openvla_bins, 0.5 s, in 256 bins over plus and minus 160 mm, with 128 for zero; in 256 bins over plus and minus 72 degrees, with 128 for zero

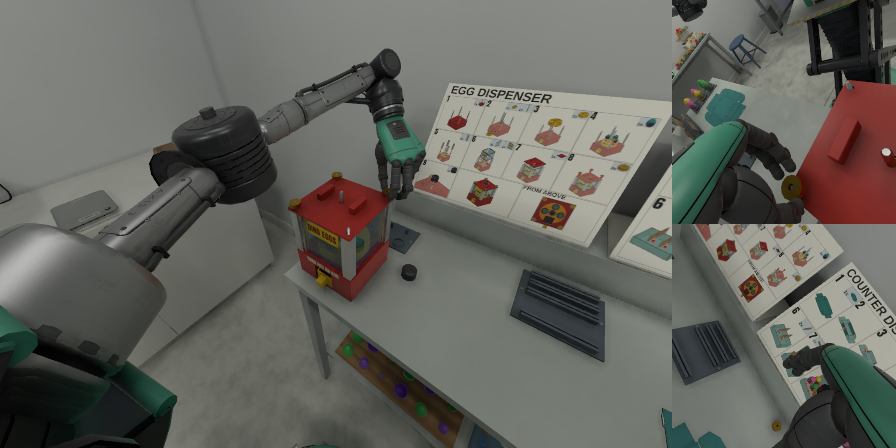R 580 82 198, 4 76 65, 16 -64 75, 96, tips 15 -12 123, 24 106 124, 6 106 126, -10 41 66, -22 39 60. L 113 -71 505, 5 74 67, -34 -62 71, 26, tips 15 -24 124, 24 -65 125, 6 -65 125, -10 -41 57, -22 -41 52. Base. Head 25 34. Camera 1307, -5 -76 -65

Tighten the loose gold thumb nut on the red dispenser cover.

128 128 128 128 128 128 254 128 128 128 128 128 128 128 128 128 128 128 128 128 128 128 129 128 129 125 93 97 29 129 126 127 128 128 128 128 128 128 128 128 128 128 128 128 128 128 128 128 128
